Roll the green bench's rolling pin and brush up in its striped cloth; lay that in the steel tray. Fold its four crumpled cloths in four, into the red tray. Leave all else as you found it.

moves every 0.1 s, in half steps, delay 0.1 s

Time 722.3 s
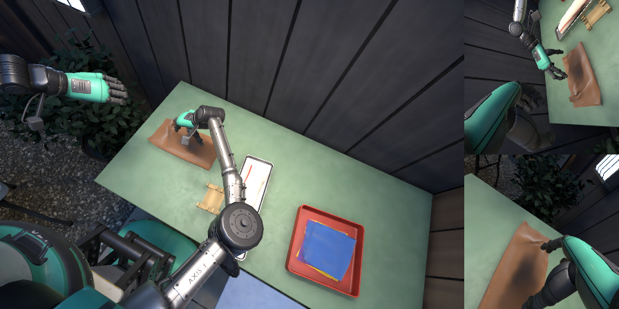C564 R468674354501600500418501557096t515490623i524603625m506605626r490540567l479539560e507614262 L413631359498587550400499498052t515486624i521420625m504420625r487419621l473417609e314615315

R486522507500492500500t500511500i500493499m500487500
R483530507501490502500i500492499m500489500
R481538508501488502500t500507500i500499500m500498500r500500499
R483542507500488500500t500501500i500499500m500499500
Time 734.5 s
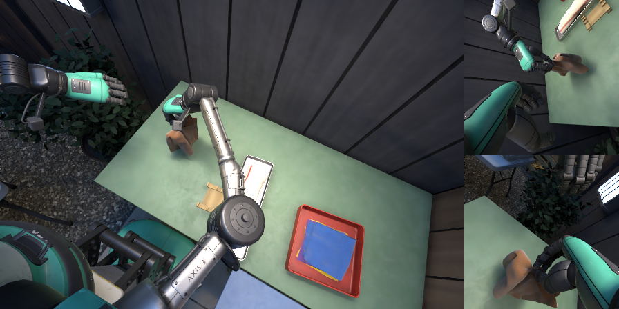C564 R461654353500600501411500545000t515541623i523555625m506554624r490543556l478541551e507609265 L413631359498587550400499498052t515486624i521420625m504420625r487419621l473417609e314616315

R499474491
R500482493500502500500
R501488497
R500496500
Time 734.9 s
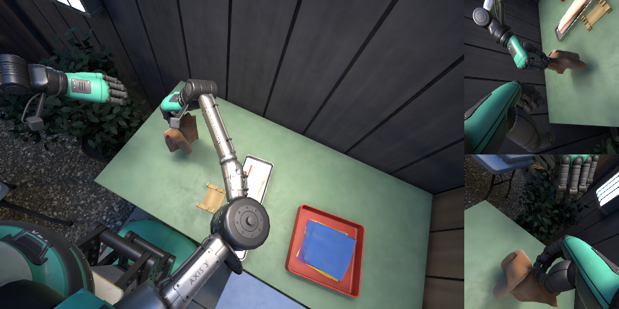C564 R461649352500600501411500545000t515541623i523555625m506554624r490543556l478541551e509607264 L413631359498587550400499498052t515486624i521420625m504420625r487419621l473417609e314616315

hold
hold
hold
hold
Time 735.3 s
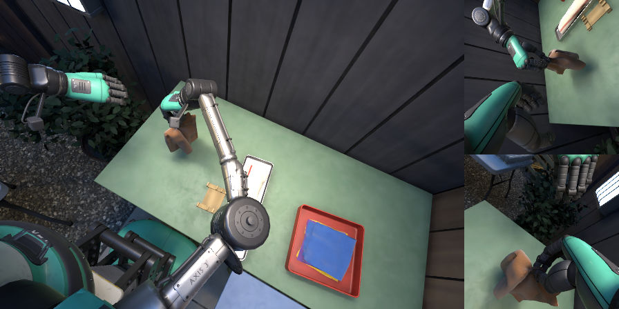C564 R461649352500600501411500545000t515541623i523555625m506554624r490543556l478541551e509607264 L413631359498587550400499498052t515486624i521420625m504420625r487419621l473417609e314616315

hold
hold
hold
hold
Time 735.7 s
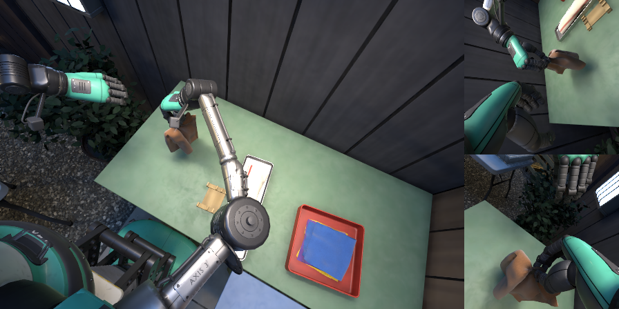C564 R461649352500600501411500545000t515541623i523555625m506554624r490543556l478541551e509607264 L413631359498587550400499498052t515486624i521420625m504420625r487419621l473417609e314616315

hold
hold
hold
hold
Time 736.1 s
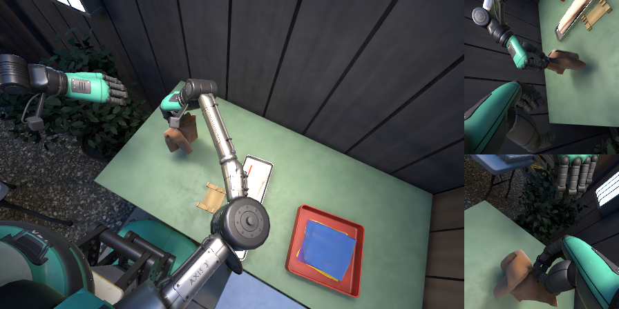C564 R461649352500600501411500545000t515541623i523555625m506554624r490543556l478541551e509607264 L413631359498587550400499498052t515486624i521420625m504420625r487419621l473417609e314616315

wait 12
R503494491500502500500
R509490482500506500500
R517484469500510500500e532490469
R522480458500512500500
R527474450500516500500
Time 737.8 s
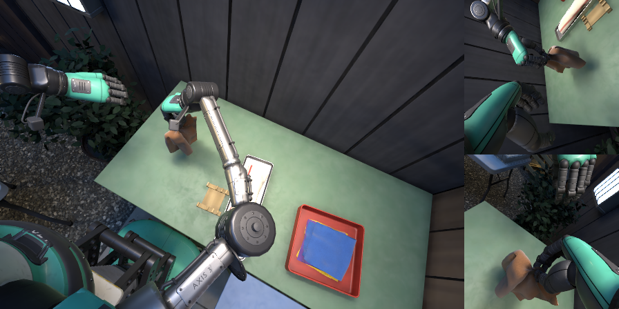C564 R462647349500600501412500548000t515541623i523555625m506554624r490543556l478541551e512606260 L413631359498587550400499498052t515486624i521420625m504420625r487419621l473417609e314615315

R531474445498518501500
R534474443498518501500
R535478445498518501500
R537484444498518501500
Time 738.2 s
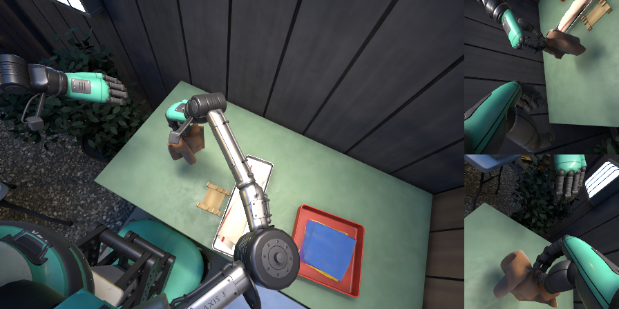C564 R469642338500600501419500559000t515541623i523555625m506554625r490543556l478541551e521604248 L413631359498587550400499498052t515486624i521420625m504420625r487419621l473417609e314615315

R538488445498518501500
R542492448498516501500
R543494449497516499500
R543496449499516498500e521478430
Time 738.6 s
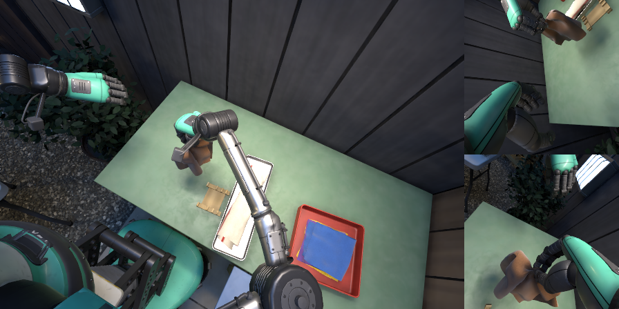C564 R477639326500600501427499569000t515541623i523555625m506554625r490543556l478541551e527602234 L413631359498587550400499498052t515486624i521420625m504420625r487419621l473417609e314615315

R546496450500516500500e516478431
R547496449498516501500
R548496450498516501500
R550496452500516500500
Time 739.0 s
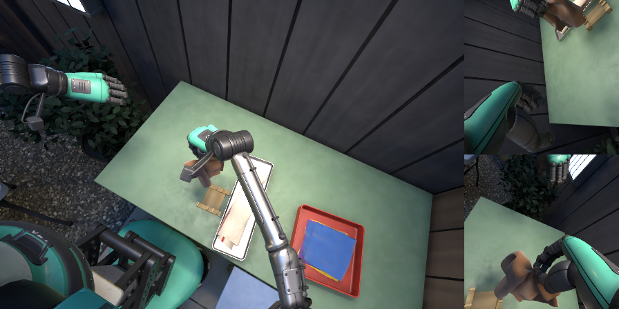C564 R486638315500600500436500577000t515541623i523555625m506554625r490543556l478541551e530599219 L413631359498587550400499498052t515486624i521420625m504420625r487419621l473417609e314616315

R550498452500516500500
R550498452497516499500
R550498452497516499500
R552496452500516500500
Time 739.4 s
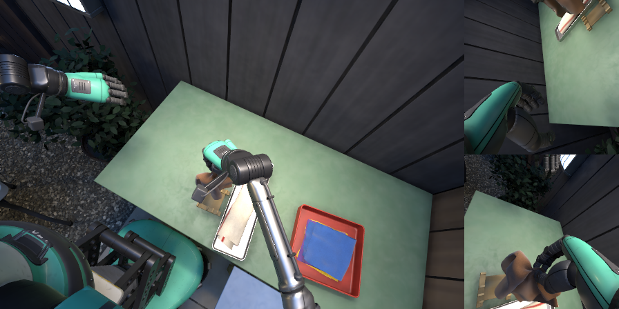C564 R497638305500600500446500584000t515541623i523555625m506554625r490543556l478541551e531595205 L413631359498587550400499498052t515486624i521420625m504420625r487419621l473417609e314616315

R551498451500516500500
R551498451500516500500
R551498451500516500500
R551498451498516501500i499493498
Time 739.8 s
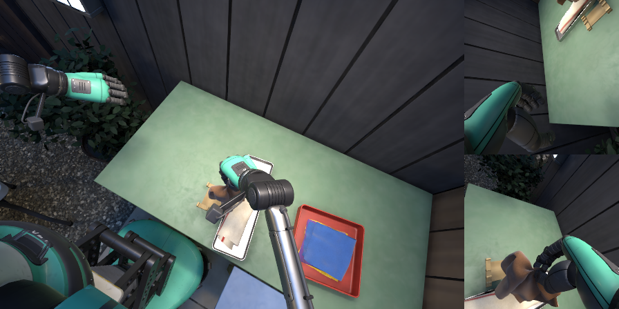C564 R507637295500600501456499590000t515541623i523555625m506554625r490543556l478541551e528589191 L413631359498587550400499498052t515486624i521420625m504420625r487419621l473417609e314616315

R551500451498516501500
R548500450499516498500m499494497
R547500449499516498500
R546500447498516501500
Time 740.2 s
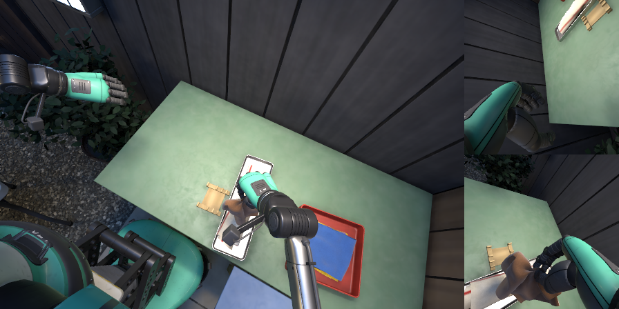C564 R518637285500600500467500594000t515541623i524554625m506554624r490543556l478541551e522583179 L413631359498587550400499498052t515486624i521420625m504420625r487419621l473417609e314616315

R545500448500516500500e469482454
R545500448500514500500
R543500446500514500500
R541502443498514501500
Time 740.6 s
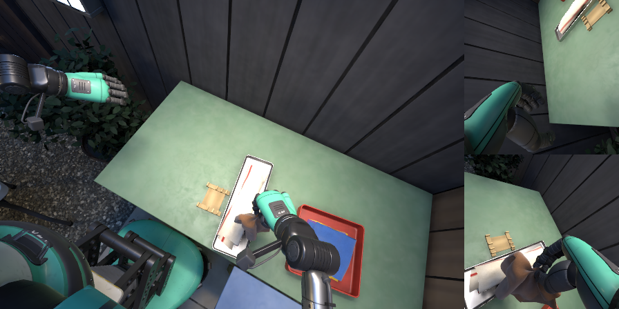C564 R527637274500600500477500597000t515541623i524554625m506553624r490543556l478541551e516579170 L413631359498587550400499498052t515486624i521420625m504420625r487419621l473417609e314615315

R541502443500514500500
R540504441499512498500
R542504440499512498500
R540504441498514501500
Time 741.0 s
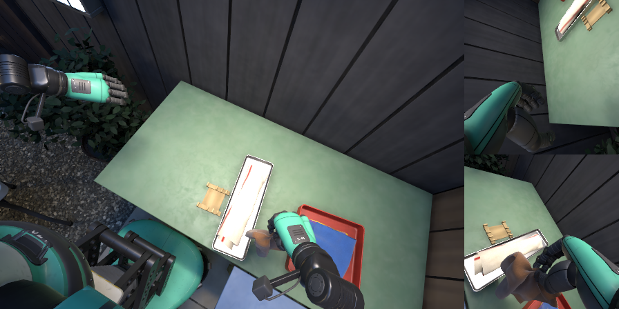C564 R536638262500600500487500599000t515541623i524554625m506553624r490543556l478541551e509575163 L413631359498587550400499498052t515486624i521420625m504420625r487419621l473417609e314615315

R540506441500514500500
R540506441500514500500
R539508444500514500500
R541508446498514501500
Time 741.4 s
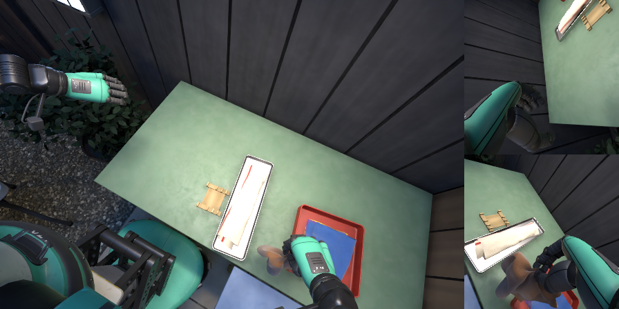C564 R543639251500600500495500600000t515541623i524554625m506553624r490543556l478541551e502574157 L413631359498587550400499498052t515486624i521420625m504420625r487419621l473417609e314615315

R542508448500514500500
R543508449500514500500
R544510451499512498500
R548514450497512499500
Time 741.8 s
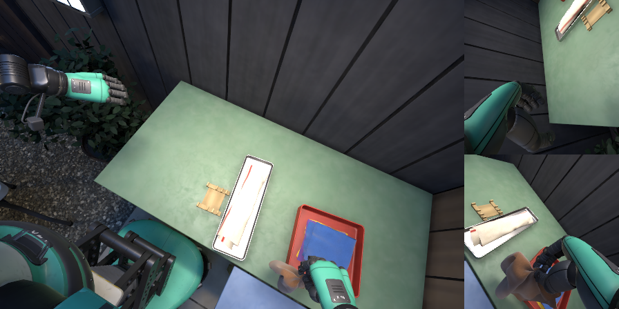C564 R552641240500600501506499600000t515541623i524554625m506553624r490543556l478541551e499574155 L413631359498587550400499498052t515486624i521420625m504420625r487419621l473417609e314615315

R551518451500510500500
R556524450500510500500
R558532451500508500500
R556536455500508500500
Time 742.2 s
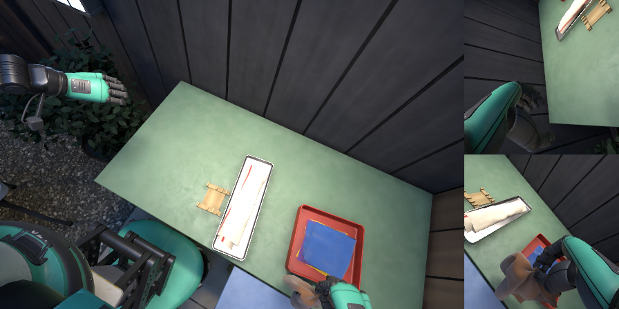C564 R562644229500600500514500599000t515541623i524554625m506553624r490543556l478541551e499576154 L413631359498587550400499498052t515486624i521420625m504420625r487419621l473417609e314615315

R548536460499508498500
R534534475499508498500
R522530493499506498500
R517524522
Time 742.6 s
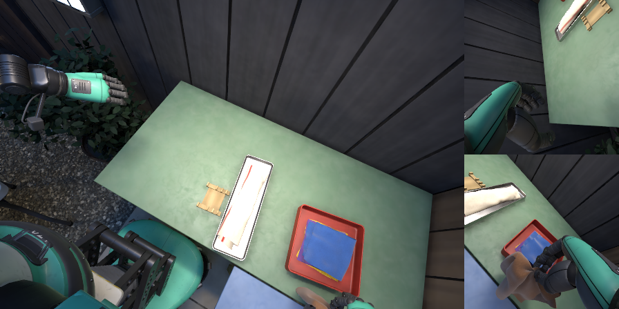C564 R573652220500600500520500598000t515541623i524554625m506553624r490543556l478541551e502579156 L413631359498587550400499498052t515486624i521420625m504420625r487419621l473417609e314615315

R520520547
R525520565
R528522573
R526524570
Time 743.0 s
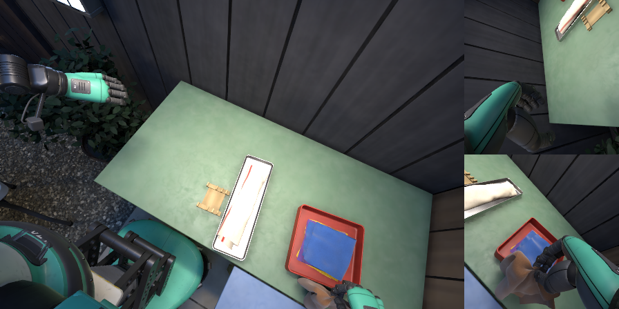C564 R578657228500600500521500598000t515541623i524554625m506553624r490543556l478541551e509582162 L413631359498587550400499498052t515486624i521420625m504420625r487419621l473417609e314615315

R523526562
R520526551
R518522544
R510514525
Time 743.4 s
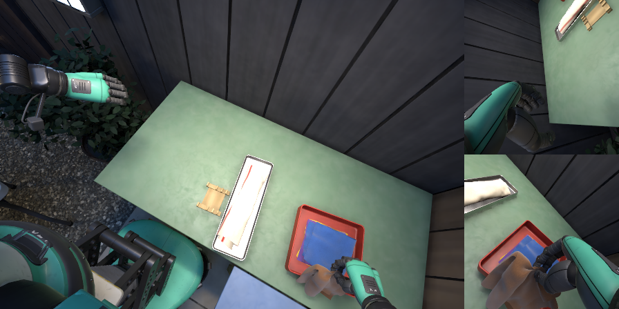C564 R582662240499600500521501598000t515541623i524554625m506553624r490543556l478541551e517585171 L413631359498587550400499498052t515486624i521420625m504420625r487419621l473417609e314615315

R502504511
hold
hold
R499500498
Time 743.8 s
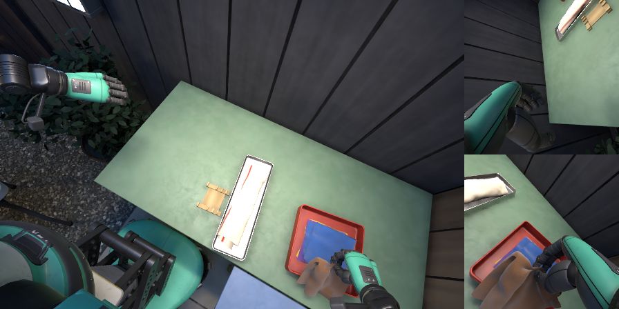C564 R584665244500600500521500598000t515541623i524554625m506553624r490543556l478541551e519586174 L413631359498587550400499498052t515486624i521420625m504420625r487419621l473417609e314615315

R500500500
R503504508
R505508514
R505508511
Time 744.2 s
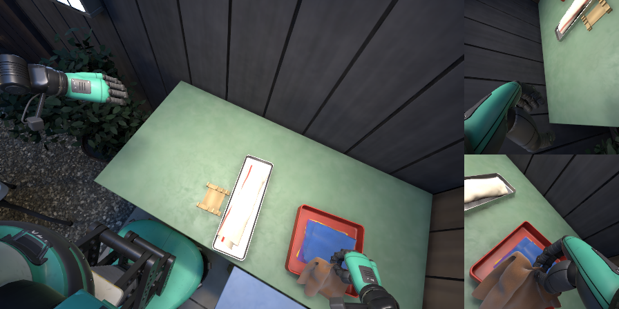C564 R584665245500600500521500598000t515541623i524554625m506553624r490543556l478541551e520586174 L413631359498587550400499498052t515486624i521420625m504420625r487419621l473417609e314615315

hold
hold
hold
hold
R502502506
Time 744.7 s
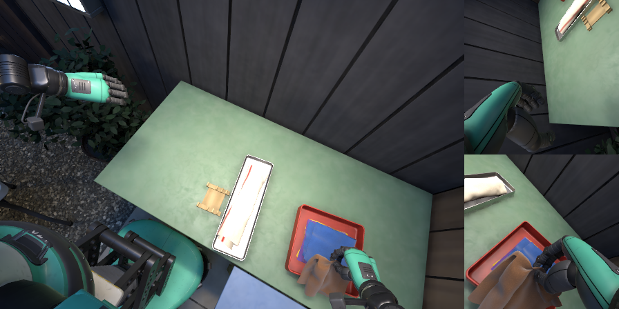C564 R585666246500600500521500598000t515541623i524554625m506553624r490543556l478541551e521587176 L413631359498587550400499498052t515486624i521420625m504420625r487419621l473417609e314615315

R503506512
R506512520
R510514525
R511518531502502499500
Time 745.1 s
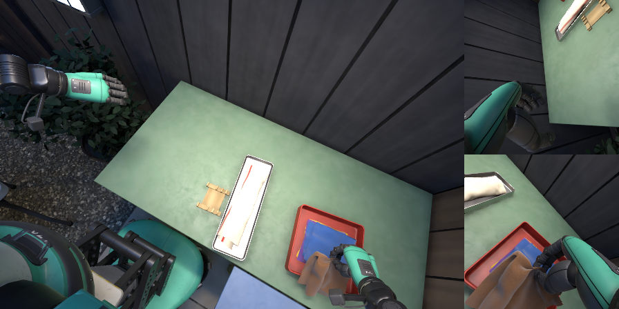C564 R586667248500600500521500598000t515541623i524554625m506553624r490543556l478541551e522587178 L413631359498587550400499498052t515486624i521420625m504420625r487419621l473417609e314615315

R512522535
R513522537
R514522539
R513522537
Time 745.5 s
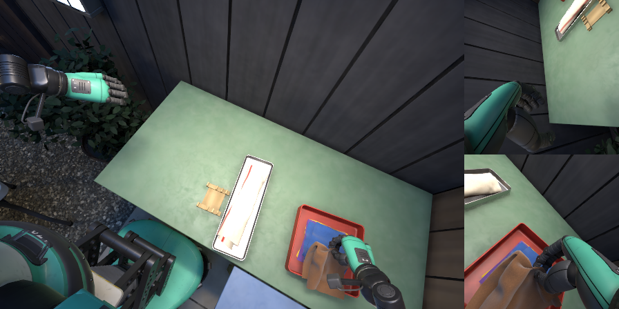C564 R588672255500600500522500598000t515541623i524554625m506553624r490543556l478541551e525590184 L413631359498587550400499498052t515486624i521420625m504420625r487419621l473417609e314615315

R513524537
R515524536
R514524534
R512520533
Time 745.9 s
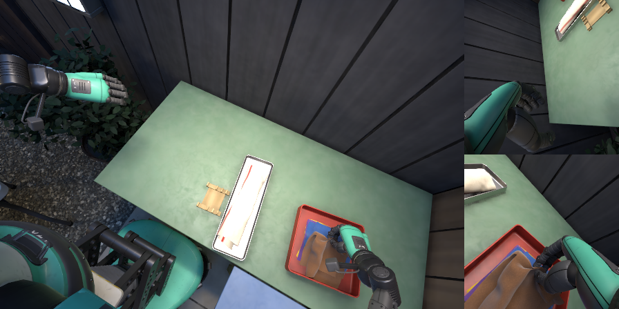C564 R591677263500600500522500598000t515541623i524554625m506553624r490543556l478541551e528593193 L413631359498587550400499498052t515486624i521420625m504420625r487419621l473417609e314615315

R510518529
R507514522
R505510514
R503504508
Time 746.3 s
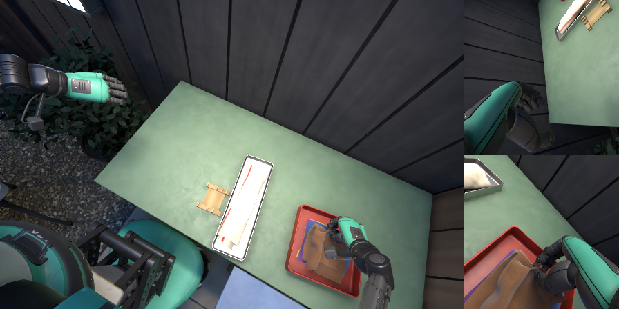C564 R593681269500600500522500598000t515541623i524554625m506553624r490543556l478541551e530597201 L413631359498587550400499498052t515486624i521420625m504420625r487419621l473417609e314615315

hold
R500500500
hold
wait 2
R499494498
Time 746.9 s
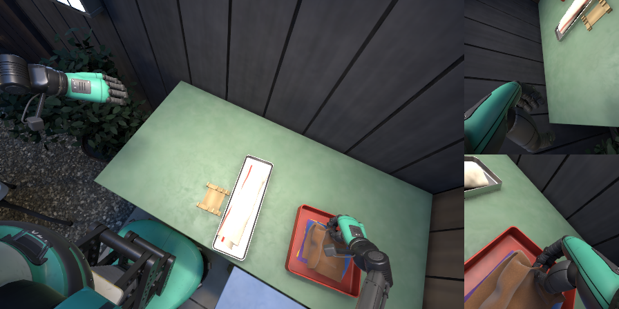C564 R594682270500600501522499597000t515541623i524554625m506553624r490543556l478541551e530597202 L413631359498587550400499498052t515486624i521420625m504420625r487419621l473417609e314615315

R499486496
R498476494
R497470492
R496464491
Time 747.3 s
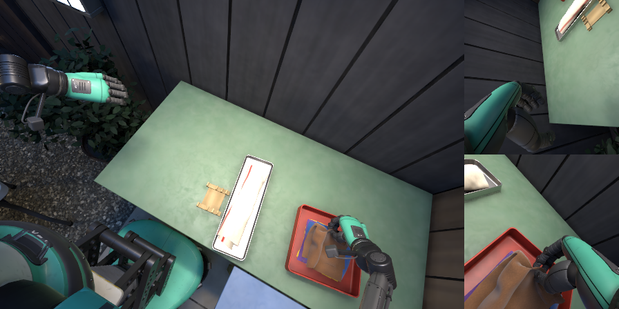C564 R594678269500600501522499597000t515541623i524554625m506553624r490543556l478541551e530596200 L413631359498587550400499498052t515486624i521420625m504420625r487419621l473417609e314615315

R497462488498500501500
R495460486
R493460483
R492460481
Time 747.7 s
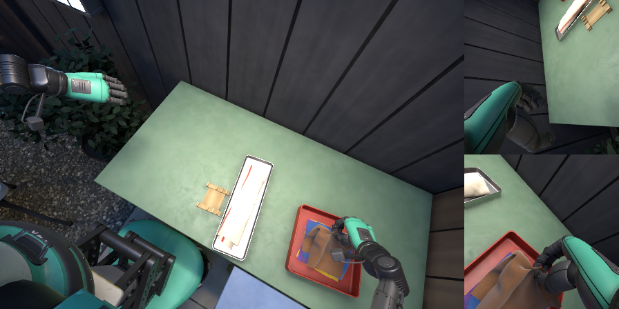C564 R593671267500600500522500597000t515541623i524554625m506553624r490543556l478541551e529593195 L413631359498587550400499498052t515486624i521420625m504420625r487419621l473417609e314615315

R494460480
R494462480
R493462478
R491462480
